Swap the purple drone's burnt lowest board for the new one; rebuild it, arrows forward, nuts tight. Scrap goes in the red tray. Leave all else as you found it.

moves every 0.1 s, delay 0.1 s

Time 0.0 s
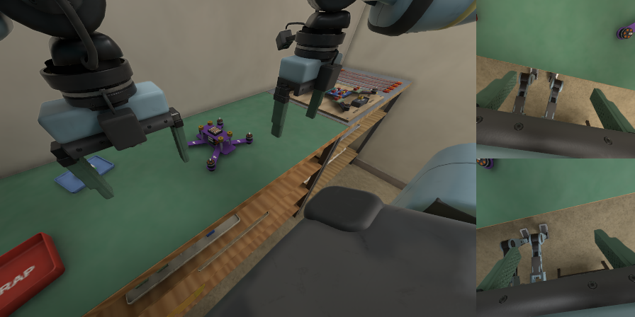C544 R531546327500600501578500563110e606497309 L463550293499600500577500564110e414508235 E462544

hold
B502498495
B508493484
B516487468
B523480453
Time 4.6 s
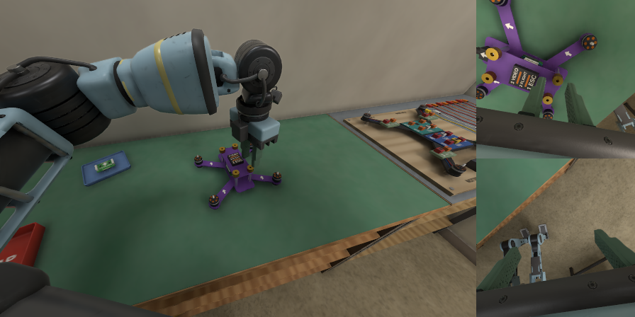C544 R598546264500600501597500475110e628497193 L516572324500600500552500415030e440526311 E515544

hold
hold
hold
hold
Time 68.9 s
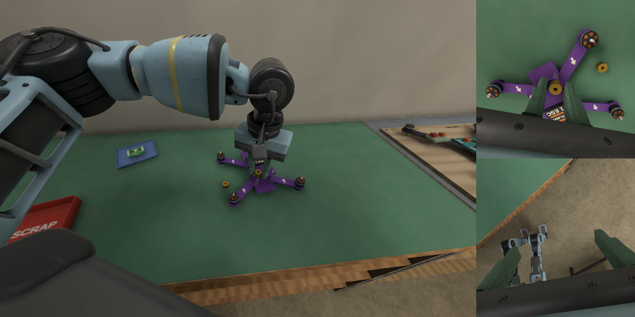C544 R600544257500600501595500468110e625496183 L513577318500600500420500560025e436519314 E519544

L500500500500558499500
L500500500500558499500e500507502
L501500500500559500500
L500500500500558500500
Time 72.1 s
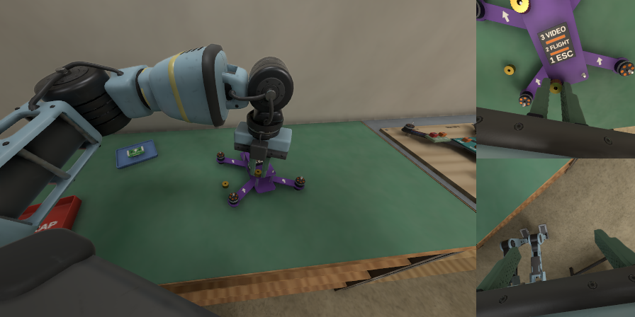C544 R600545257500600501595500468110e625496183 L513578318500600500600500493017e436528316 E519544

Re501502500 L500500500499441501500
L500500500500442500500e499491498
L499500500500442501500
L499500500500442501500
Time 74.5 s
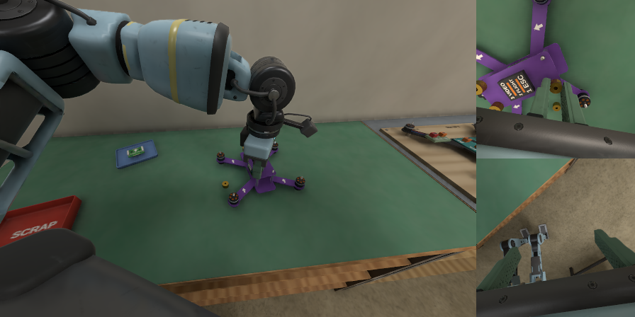C544 R600544257500600501595500468110e625496183 L513577318500600500466501406017e437509310 E519544

hold
hold
L500499500500504500500
L500499500500524500500
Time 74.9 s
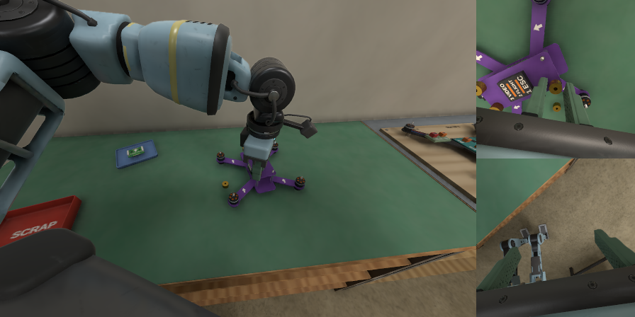C544 R600544257500600501595500468110e625496183 L513577318500600500465500406025e437509310 E519544

L500500500500546500500
L500500500500556500500e498510504
L500500500500558500500
L501500500500559499500
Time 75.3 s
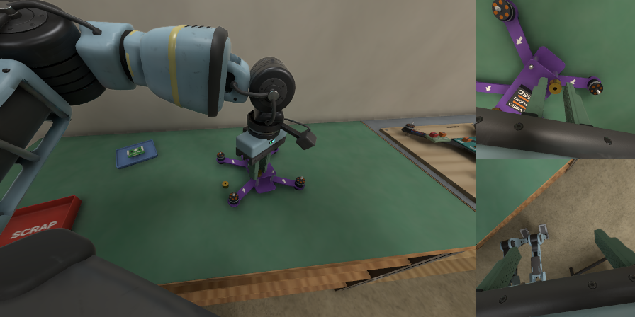C544 R600544257500600501595500468110e625496183 L513577318500600500415500448025e437513312 E519544

L500500500500558499500e498511504
L500500500500558500500
L500500500500559500500
L500500500500559499500e499509503
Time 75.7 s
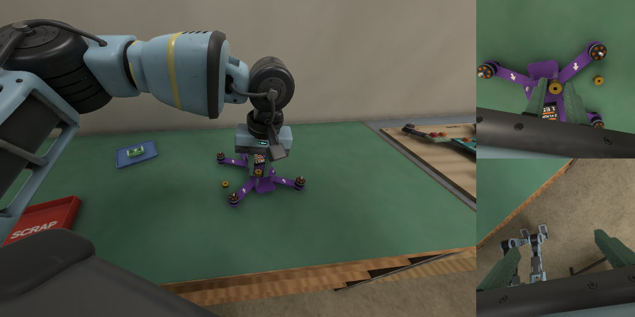C544 R600544257500600501595500468110e625496183 L513577318500600500405500532025e436518314 E519544

L500500501500558499500
L500500500500558500500
L500500500500555500500e500508502
L500500500500535499500
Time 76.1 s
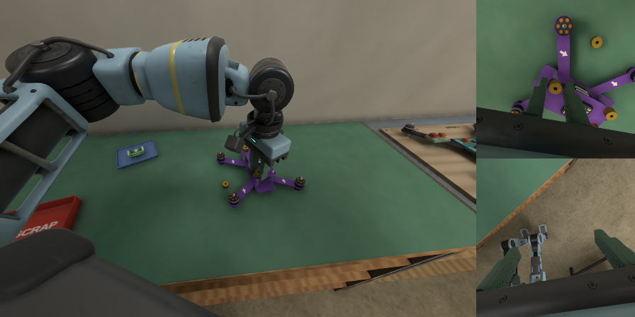C544 R600545257500600501595500468110e625496184 L513578318500600500463500593025e436522315 E519544

hold
L500500500500502500500
hold
hold
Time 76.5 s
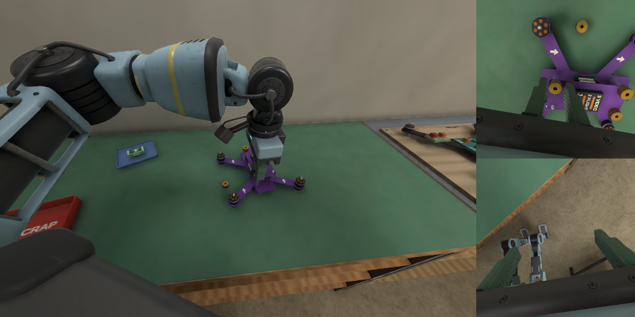C544 R600545257500600501595500468110e625496184 L513577318500600500483500599025e436523315 E519544

L500500500500499500489
hold
hold
L500500500500500500495
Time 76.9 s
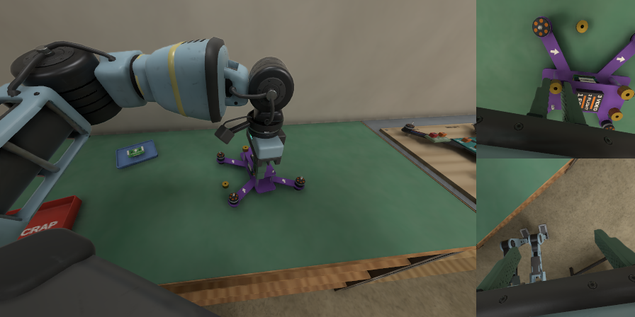C544 R600545257500600501595500468110e625496184 L513577318500600500482500598017e436523315 E519544

L500500500500496500500
L500500500500476500500
L500500500500454500500e500492498
L500500500500443501500
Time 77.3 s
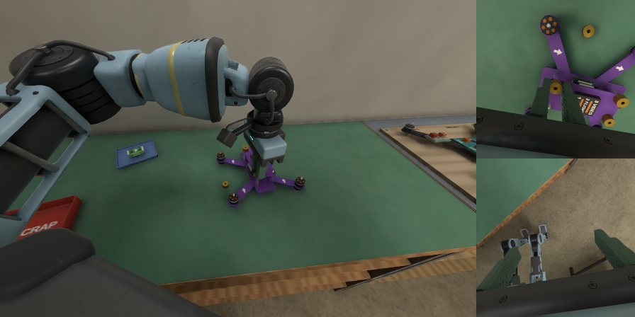C544 R600545257500600501595500468110e625496184 L513577318500600500449500586017e436521315 E519544

L500500500500441501500
L500500500500441501500e501488496
L500500500500441501500
L500500500500441501500
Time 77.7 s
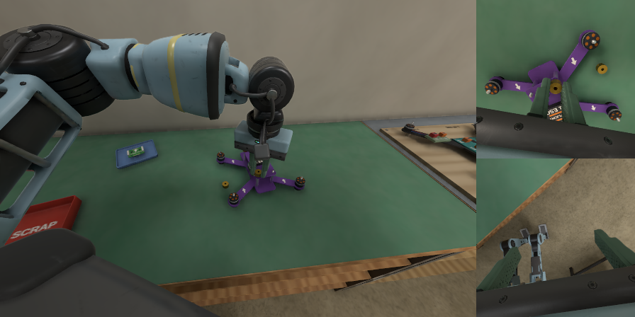C544 R600544257500600501595500468110e625496183 L513577318500600500401500516017e436516313 E519544

L500501500500441501500
L500501500500441501500
L500501500500441501500e503487495
L500501500500441501500
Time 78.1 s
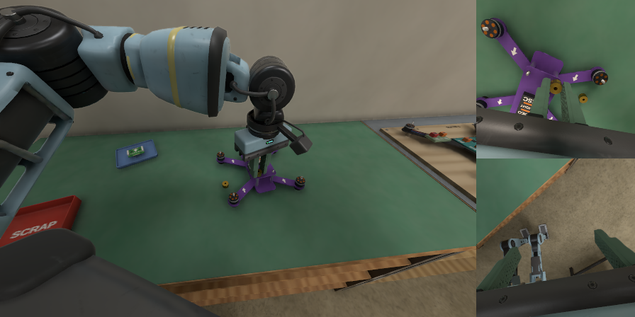C544 R600544257500600501595500468110e625496183 L513577318500600500425500434017e437512311 E519544

L500501500499445501500
L500501500499465500500
hold
L500501500500498500500
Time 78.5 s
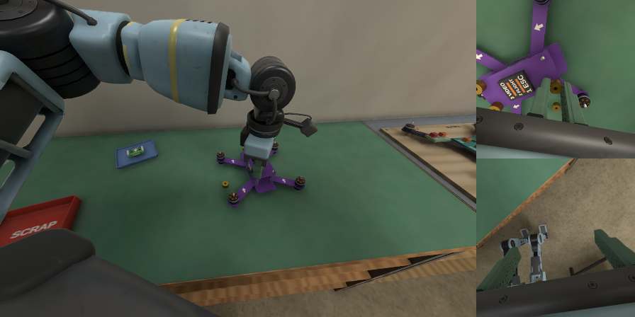C544 R600544257500600501595500468110e625496183 L513577318500600500469500405017e437509310 E519544

hold
hold
L500499500
L500497500
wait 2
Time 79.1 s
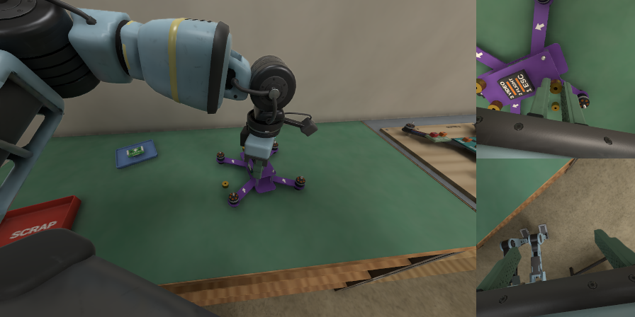C544 R600544257500600501595500468110e625496183 L513577318500600500469500405017e437509310 E519544

hold
L500500500
L500501500
L500501500
L500501500
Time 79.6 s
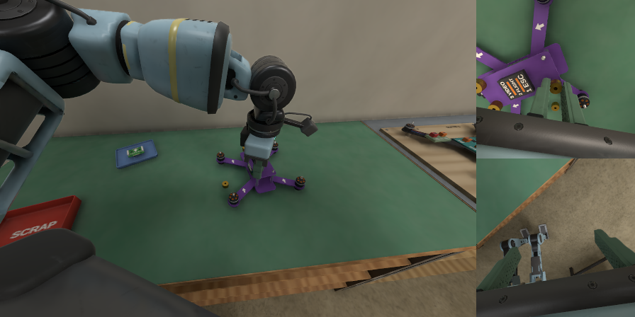C544 R600544257500600501595500468110e625496183 L513577318500600500469500405017e437509310 E519544

hold
hold
L500500500500500500510
L500500500500500500508
hold
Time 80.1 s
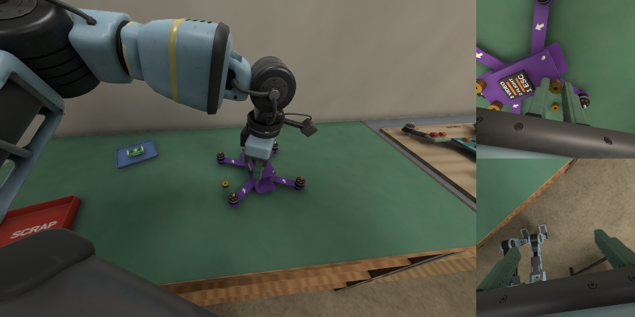C544 R600544257500600501595500468110e625496183 L513577318500600501469501405027e437509310 E519544

hold
L500500500499513500500
L500500500500535500500
L500500501500551499500e498509504
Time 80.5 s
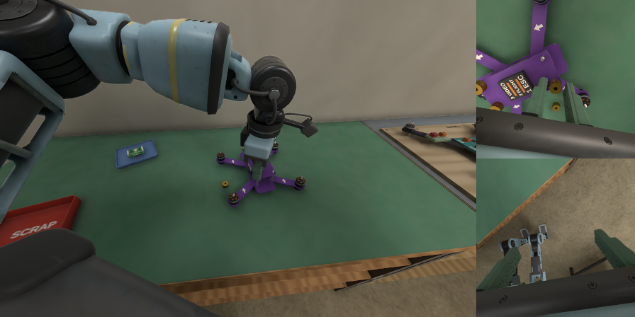C544 R600544257500600501595500468110e625496183 L513577318500600500455500411025e437510311 E519544

L500500500500556500500
L500500500500556500500
L500501500500556499500
L500500500500556499500e498509503
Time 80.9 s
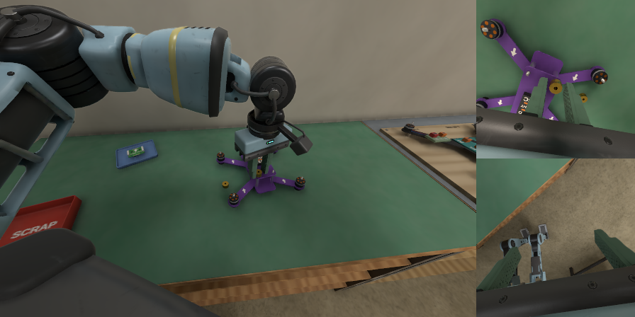C544 R600544257500600501595500468110e625496184 L513577318500600500404500472025e436515313 E519544

L500500500500557500500
L500499500500557500500
L500500500500556499500
L500500501500556499500e498507502
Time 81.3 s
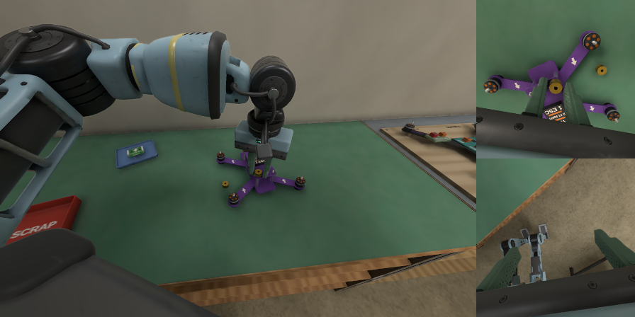C544 R600544257500600501595500468110e625496183 L513577318500600500415500553025e436520314 E519544

L500500500500556499500
L500500500501556499500
L500500500501556500500
L500500500500544500500e501504501
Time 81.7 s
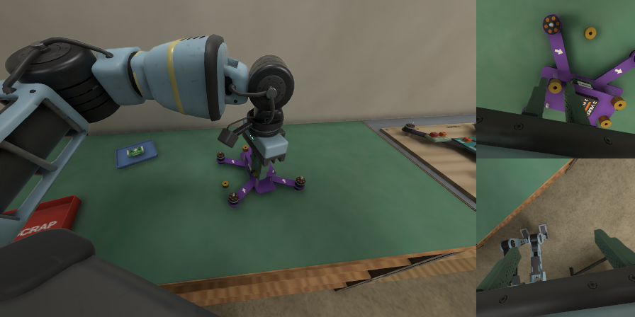C544 R600544257500600501595500468110e625496183 L512577318500600500493500600025e436523315 E519544

L501500500500522500500
L500500500500506500500
hold
hold
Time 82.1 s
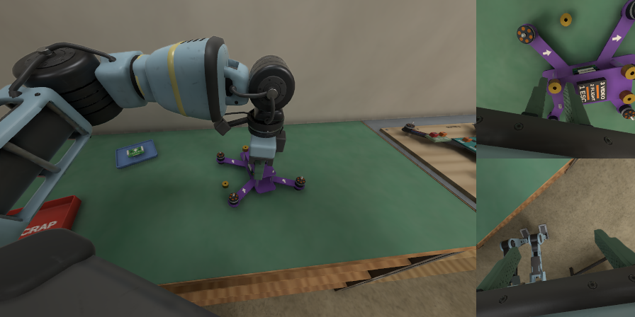C544 R600544257500600501595500468110e625496183 L513577318500600500513500599025e436523315 E519544

L500501500500499500489
hold
L500500500500500500500
hold
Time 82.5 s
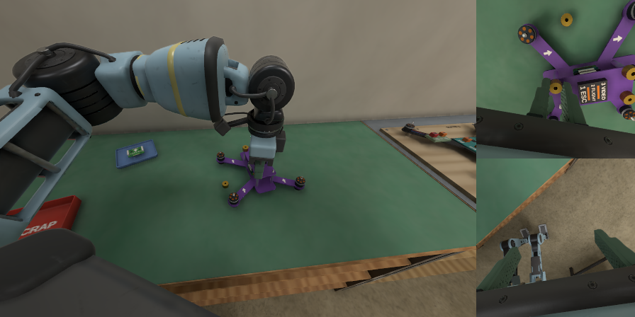C544 R600544257500600501595500468110e625496183 L513577318500600500513500599017e436523315 E519544

L500500500500488500500
L500500500500465500495
L500500500500449500500
L500500500500444501500e500489497
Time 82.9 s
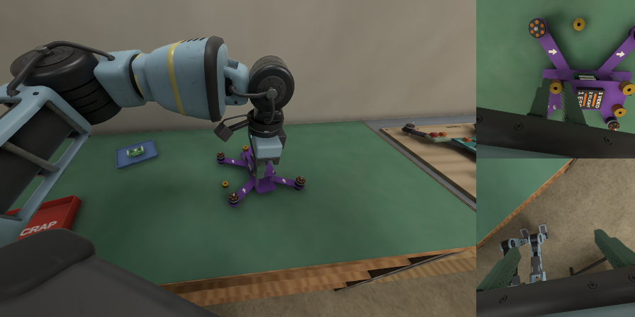C544 R600544257500600501595500468110e625496183 L513577318500600500469500595017e436522315 E519544

L500500500500444501500
L500500500500444500500
L500500500500444500500
L500501500500443501500
